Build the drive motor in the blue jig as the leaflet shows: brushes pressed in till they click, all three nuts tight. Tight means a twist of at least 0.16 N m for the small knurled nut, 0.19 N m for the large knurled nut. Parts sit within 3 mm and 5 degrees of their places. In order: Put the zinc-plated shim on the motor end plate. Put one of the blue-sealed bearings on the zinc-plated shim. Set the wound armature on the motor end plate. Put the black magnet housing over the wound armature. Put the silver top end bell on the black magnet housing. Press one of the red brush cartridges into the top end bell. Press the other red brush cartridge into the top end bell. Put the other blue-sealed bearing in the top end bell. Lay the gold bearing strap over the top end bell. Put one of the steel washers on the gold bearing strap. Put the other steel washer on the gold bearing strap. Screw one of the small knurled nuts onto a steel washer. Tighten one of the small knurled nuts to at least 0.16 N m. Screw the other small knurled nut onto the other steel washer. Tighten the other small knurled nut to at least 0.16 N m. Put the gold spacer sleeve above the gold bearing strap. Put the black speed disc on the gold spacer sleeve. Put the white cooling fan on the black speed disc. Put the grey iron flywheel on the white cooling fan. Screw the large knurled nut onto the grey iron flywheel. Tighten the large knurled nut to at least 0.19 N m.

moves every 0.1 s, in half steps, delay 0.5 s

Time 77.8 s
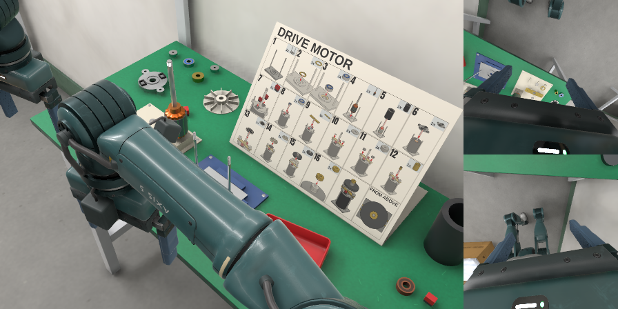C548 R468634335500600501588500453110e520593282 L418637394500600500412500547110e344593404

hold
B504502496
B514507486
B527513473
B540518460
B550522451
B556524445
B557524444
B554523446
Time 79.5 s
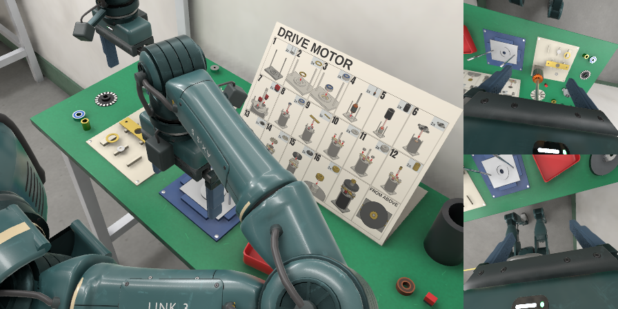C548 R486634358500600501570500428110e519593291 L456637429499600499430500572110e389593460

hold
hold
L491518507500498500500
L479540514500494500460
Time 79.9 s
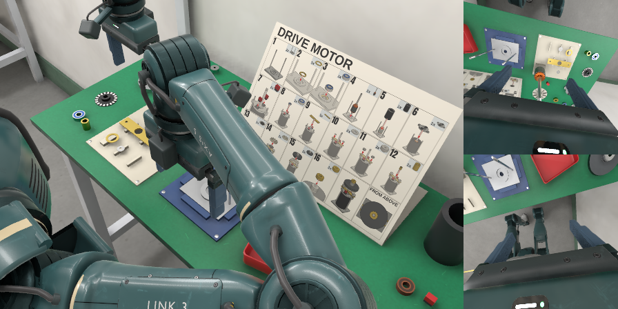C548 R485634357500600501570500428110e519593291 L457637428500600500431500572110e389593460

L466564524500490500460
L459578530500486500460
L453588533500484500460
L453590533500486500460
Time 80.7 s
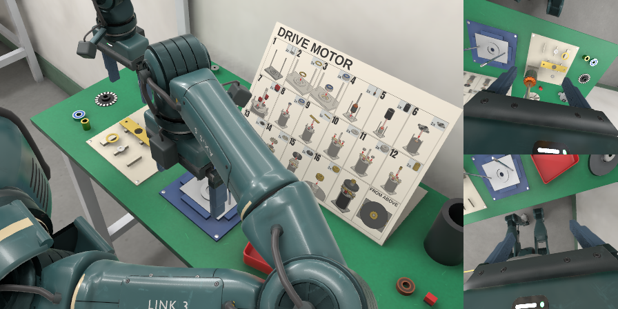C548 R486634357500600501569500428110e519593291 L448654435500600500424500565082e379602466

L457586532500486498500
L463578528500488498500
L478556516500492500500
L491534507
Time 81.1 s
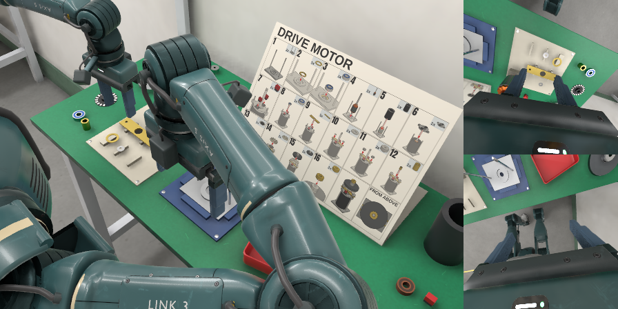C548 R486634357500600501569500428110e519593291 L438673441500600500418500557046e368610468

L500514502
hold
L500500500
hold
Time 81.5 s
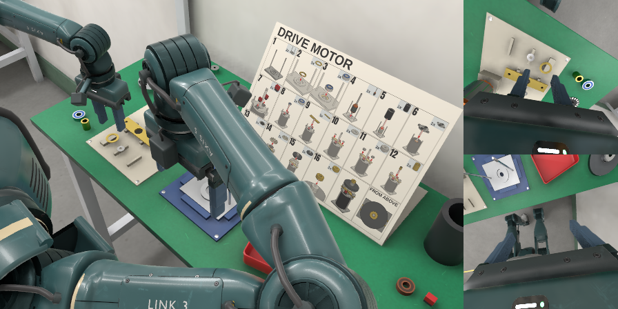C548 R486634357500600501569500428110e519593291 L430689447500600500413500550043e360618468

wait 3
L496510502
L492520505
L490530505
L494532503
L498526500
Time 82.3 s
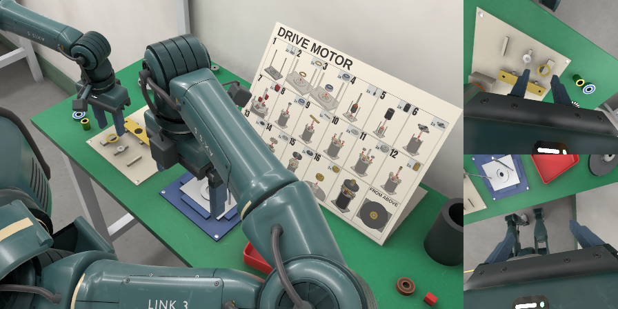C548 R486634357500600501570500428110e519593291 L430691447500600500413500550043e360619468

L500516500
hold
hold
hold
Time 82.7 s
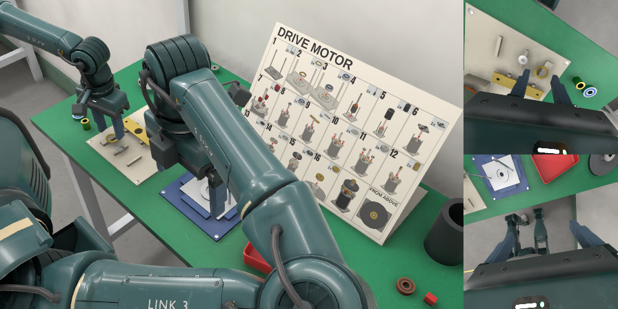C548 R486634357500600501570500428110e519593291 L429696448500600500413500550043e359621468

L500500500500500500496
hold
L500500500500500500496
L500500500500500500496
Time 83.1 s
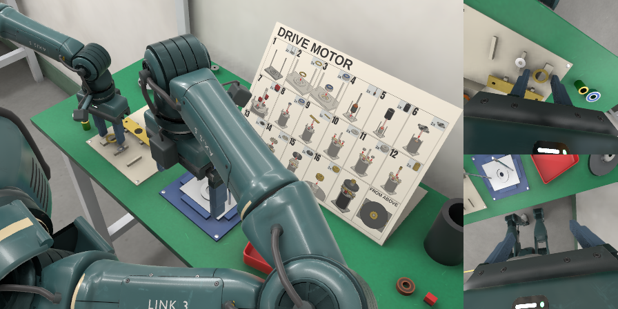C548 R486634357500600501569500428110e519593291 L429698448500600500413500550043e359622468

hold
L500500500500500500496
hold
L502500500500500500496
hold
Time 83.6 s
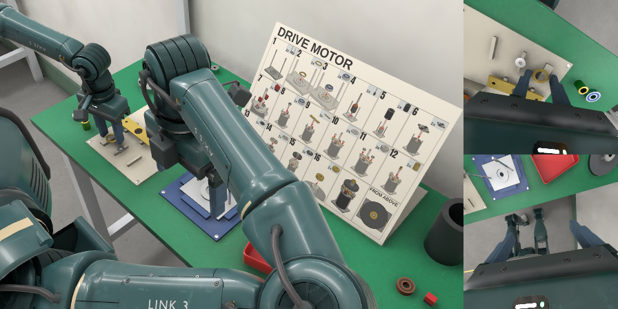C548 R486634357500600501569500428110e519593291 L429698448500600500413500550035e359622468

L504500498500500498496
hold
hold
hold
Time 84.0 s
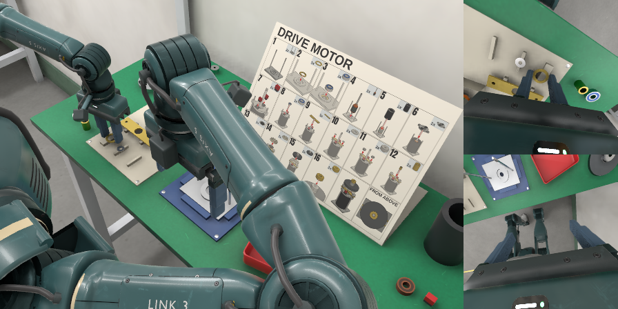C548 R486634357500600501570500428110e519593291 L428698448499600500413499550029e359622468

hold
L504488498e502490500
L505476491e502482502
L515468466500494500500
L524468435500488502500
L534468414500484500500
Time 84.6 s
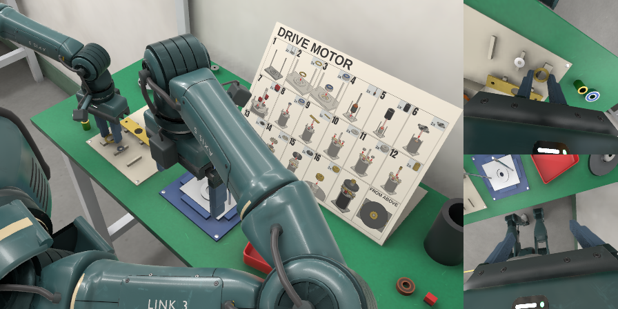C548 R486634357500600501569500428110e519593291 L428698448500600500413499550029e359622468

L538474402498482500500
L544476397498480500500
L548476397500480500500
L557474410500482500500
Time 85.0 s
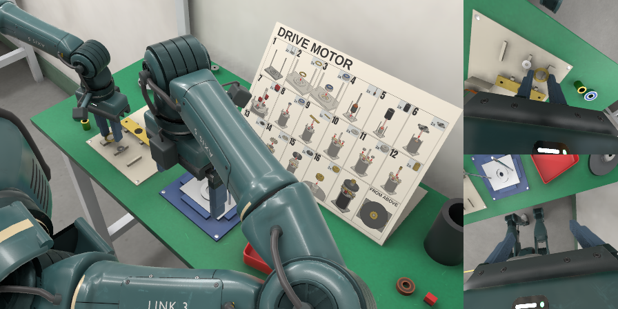C548 R486634357500600501569500428110e519593291 L432692441500600501411500546029e363619468

L569472425500482500500
L581472444500482500500e599484462
L592472458498484500500e588482459
L604470477498484498500
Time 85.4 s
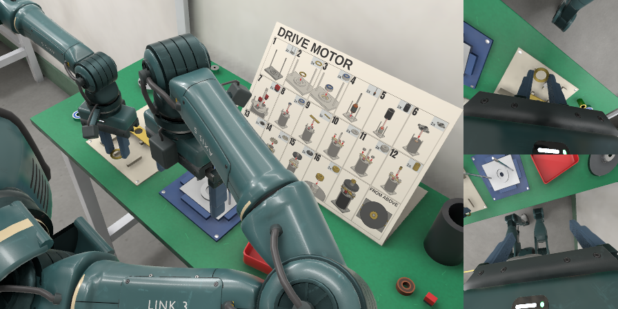C548 R486634357500600501569500428110e519593291 L441687420500600500406500533029e383618467

L612470491500486498500
L608480497502486498500
L602490498500486498500
L589508501500486498500
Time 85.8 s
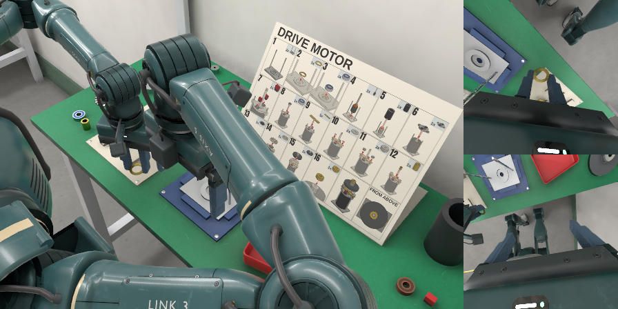C548 R486634357500600501570500428110e519593291 L457681407499600500402499521029e404615459

L577526502500486498500
L551558503502486498500
L526578503502488498500
L508570503500492498500
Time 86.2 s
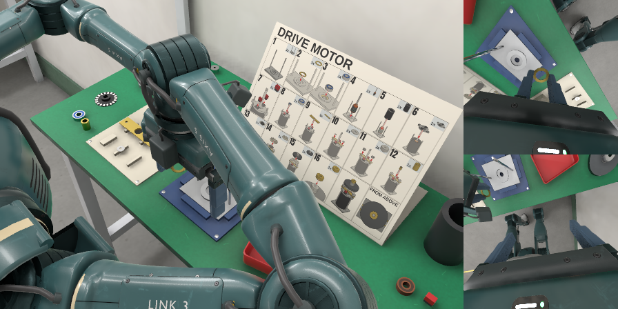C548 R486634357500600501569500428110e519593291 L479677406499600500401499511029e418614449

L502542502
L498518500
L500506500
hold
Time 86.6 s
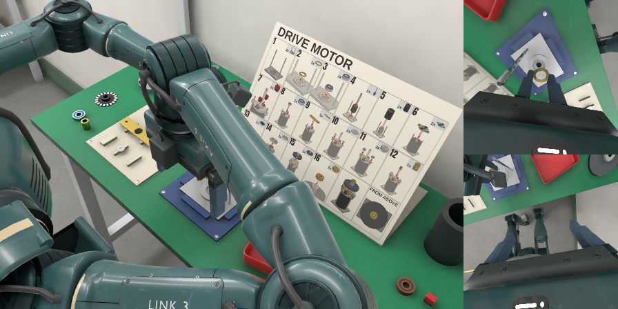C548 R486634357500600501570500428110e519593291 L491687406500600500400500501029e426620442

hold
hold
hold
hold
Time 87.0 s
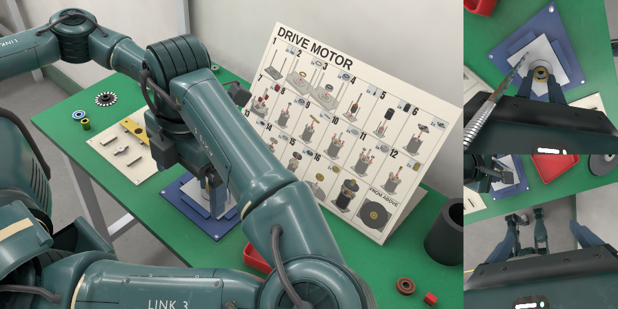C548 R486634357500600501569500428110e519593291 L491692406500600500400500499029e426623442

L498506504
L499510506
L500514504
L500516502
L500514500500500502500
L500510500
hold
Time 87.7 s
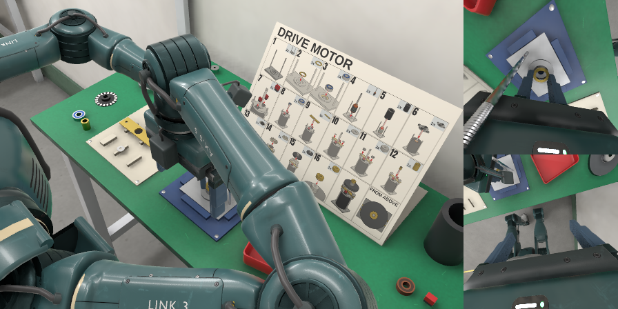C548 R486634357500600501569500428110e519593291 L491693406500600500400500499029e426624442

hold
hold
hold
L500500500500500500510
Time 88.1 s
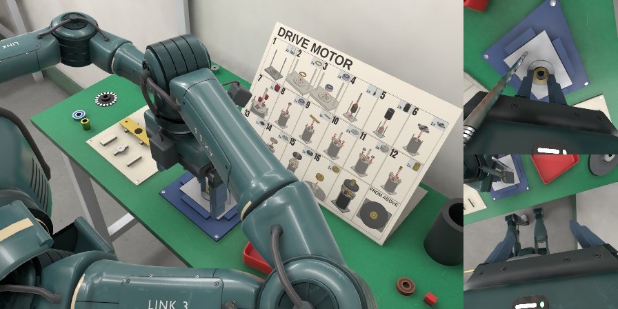C548 R486634357500600501569500428110e519593291 L491696407499600500400499499029e426625442

L500500500500500500509
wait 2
L500496500
L500486500
L500464500500498500500
